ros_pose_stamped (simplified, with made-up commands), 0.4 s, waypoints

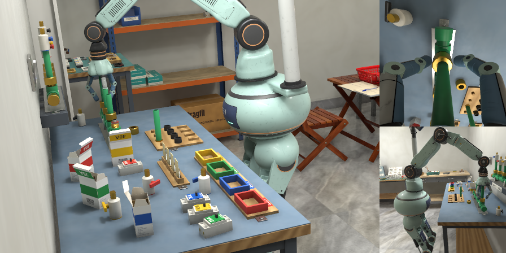R 550 -139 117, 0 0 -100, -90 44 0, 43, tips 0 -29 147, 25 15 147, -26 15 147. Base. Camera 714 1767 574, -24 -92 -30, -96 27 -8
pose: {position: {x: 0.5501, y: -0.1394, z: 0.1171}, orientation: {x: -0.530, y: 0.848, z: -0.002, w: 0.000}}
gripper: {position: 0.0428}
thumb: {thumb_x: 0.0000, thumb_y: -0.0293, thumb_z: 0.1467}
index: {index_x: 0.0253, index_y: 0.0146, index_z: 0.1467}
middle: {middle_x: -0.0258, middle_y: 0.0147, middle_z: 0.1465}
base: {forward: 0.0000, left: 0.0000, turn_left: 0.000}

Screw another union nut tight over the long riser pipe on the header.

pose: {position: {x: 0.5501, y: -0.1394, z: 0.1131}, orientation: {x: -0.522, y: 0.853, z: -0.002, w: 0.000}}
gripper: {position: 0.0277}
thumb: {thumb_x: 0.0000, thumb_y: -0.0205, thumb_z: 0.1467}
index: {index_x: 0.0178, index_y: 0.0107, index_z: 0.1467}
middle: {middle_x: -0.0193, middle_y: 0.0114, middle_z: 0.1465}
